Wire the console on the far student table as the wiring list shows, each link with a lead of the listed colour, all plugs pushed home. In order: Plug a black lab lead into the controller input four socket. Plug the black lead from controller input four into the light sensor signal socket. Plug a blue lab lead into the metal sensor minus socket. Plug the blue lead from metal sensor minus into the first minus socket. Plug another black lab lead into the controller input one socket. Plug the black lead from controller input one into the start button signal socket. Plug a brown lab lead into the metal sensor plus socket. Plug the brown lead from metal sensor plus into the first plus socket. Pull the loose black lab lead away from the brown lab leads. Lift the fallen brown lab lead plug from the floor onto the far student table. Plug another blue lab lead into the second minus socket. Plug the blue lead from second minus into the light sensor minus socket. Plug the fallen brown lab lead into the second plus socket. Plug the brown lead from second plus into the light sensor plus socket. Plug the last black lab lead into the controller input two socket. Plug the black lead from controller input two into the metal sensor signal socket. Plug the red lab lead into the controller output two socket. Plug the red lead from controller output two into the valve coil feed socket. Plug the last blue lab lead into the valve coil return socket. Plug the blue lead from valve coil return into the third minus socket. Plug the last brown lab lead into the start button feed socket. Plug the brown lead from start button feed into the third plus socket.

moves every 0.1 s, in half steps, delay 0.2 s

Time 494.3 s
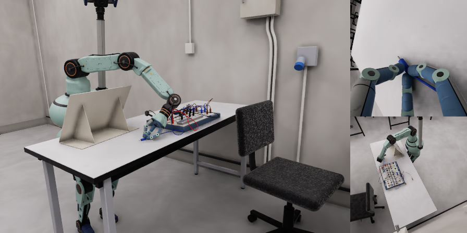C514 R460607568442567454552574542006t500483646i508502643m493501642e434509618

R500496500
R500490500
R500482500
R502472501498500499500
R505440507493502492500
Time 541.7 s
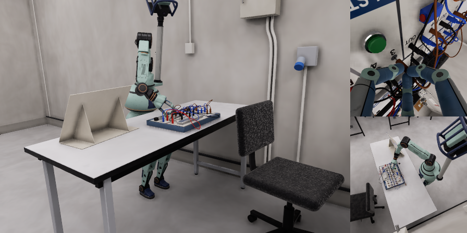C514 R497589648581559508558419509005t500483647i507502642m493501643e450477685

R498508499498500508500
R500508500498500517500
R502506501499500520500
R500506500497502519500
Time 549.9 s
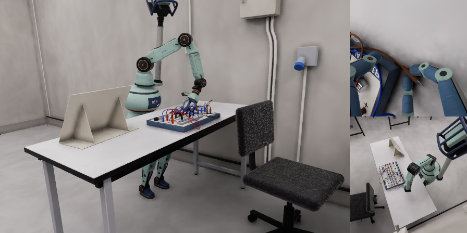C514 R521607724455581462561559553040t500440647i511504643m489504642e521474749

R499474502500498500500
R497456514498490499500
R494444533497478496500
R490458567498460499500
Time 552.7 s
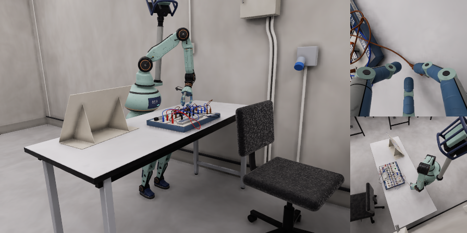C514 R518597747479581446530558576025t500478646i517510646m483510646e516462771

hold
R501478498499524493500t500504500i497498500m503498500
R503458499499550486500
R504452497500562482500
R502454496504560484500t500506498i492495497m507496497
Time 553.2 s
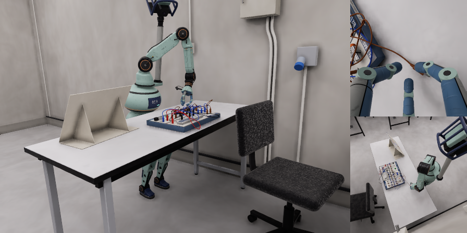C514 R518595747477582447536558573026t500479646i518510647m482511646e514460770

R502454496506560485500t500501500i499500500m501499500
R501456498505562487500t500505498i493496497m506496497
R500458496507562488500t500498501i503502501m498501502
R501456494508562489500
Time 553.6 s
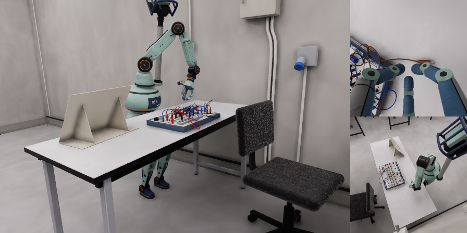C514 R518585747466586462572549549013t500485645i512507645m487508645e506451764

R498458490508560489500
R498460487508560489500
R497464485509562491500
R495468479511562492500
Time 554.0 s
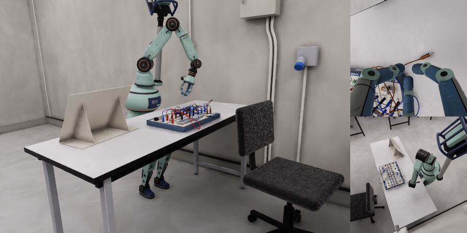C514 R518576746462591484591540513017t500483646i514508646m486508646e497444757

R494474472510562494500
R493482467511562497500
R494492465513560498500
R492502464513560500500
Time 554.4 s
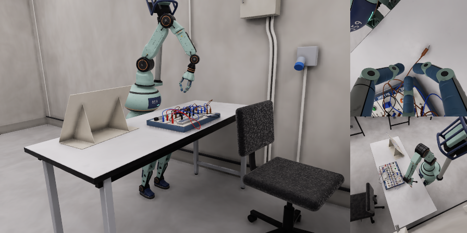C514 R517569743467594508590534472018t500483646i515508646m485508647e488439750

R490512468514560503500
R493522471517560507500
R495530479519560508500
R496538486520558508500
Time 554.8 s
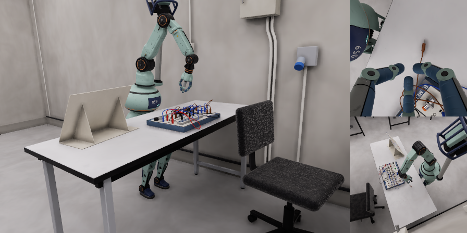C514 R515569736476592531569539439018t500483646i515508646m485508647e486441740

R497540494523556508500
R498542499525556509500
R499542502524556510500
R498540504524556510500
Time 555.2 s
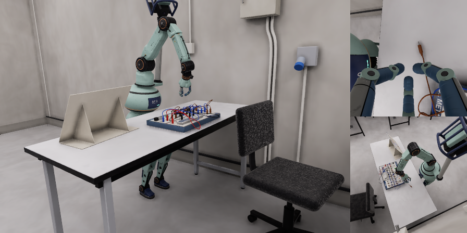C514 R515575733487585551539551424018t500483646i515508646m485508647e488448728

R497540505526556511500
R497542505525552513500
R500550509516534508500
R502554510505514503500
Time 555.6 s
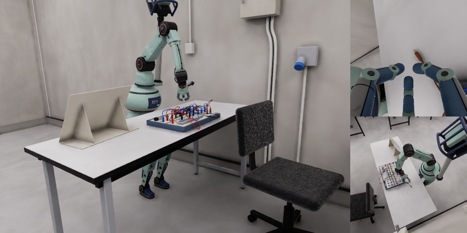C514 R515585734510572569497569428018t500483646i515508646m485508647e490459715

R501536507
R499512502500502500500
hold
R500500500
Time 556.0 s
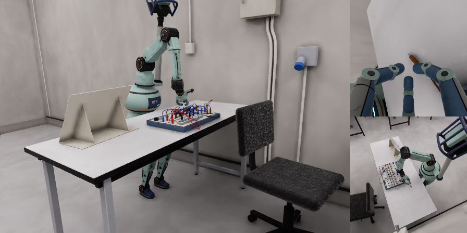C514 R515594736518567572483574435018t500483646i515508646m485508647e492469708

R501504503
R504526518498502499500
R508546531
R507548526500502500500
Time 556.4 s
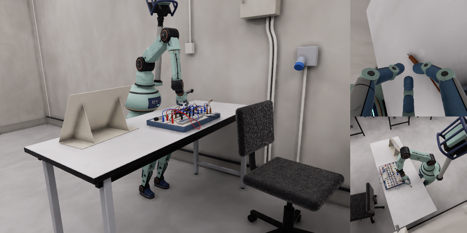C514 R515595736518567572483574435018t500483646i515508646m485508647e492469708

R503536515
R499526506
R500518500
R500512500
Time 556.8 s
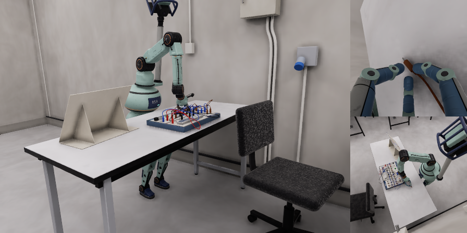C514 R517604741520567572482574436018t500483646i515508646m485508647e497476707

hold
Ri501502501
Rm500503500
Ri489496498m509497499
Ri483492490m518492490
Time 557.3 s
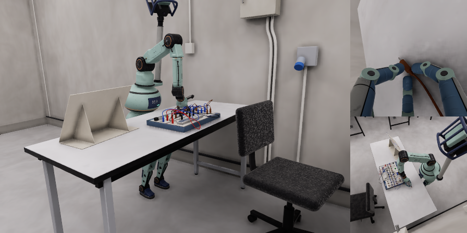C514 R517606741520567572482574435017t500483646i514506645m485506646e498479706

Rm516492490
Ri489495492m512495491
Ri490500495m511499494
Rm510501496
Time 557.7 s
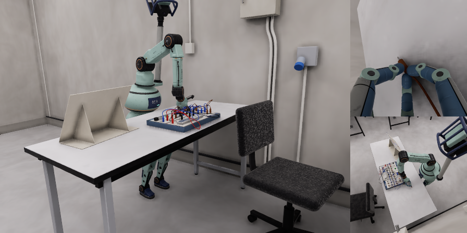C514 R517607741520567571482574435007t500483646i508500642m491500643e498479706

hold
Rm511500495
hold
hold
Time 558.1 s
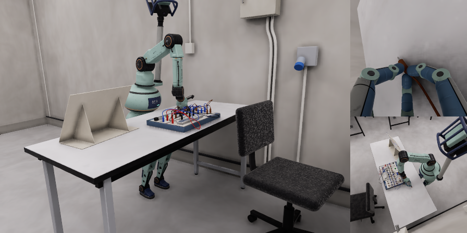C514 R517607741520567572482574435007t500483646i508501642m491501643e498479706

R500496500
R500490500
R500482500
R501472498
R505440491502498505500
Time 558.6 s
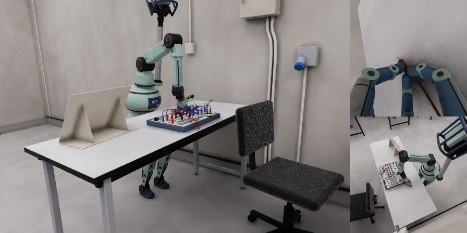C514 R517606741520567571482574435007t500483646i508501642m491502643e498478706

R508408481501496512500
R511390474496496520500
R516386465491494529500
R524396445484494535500
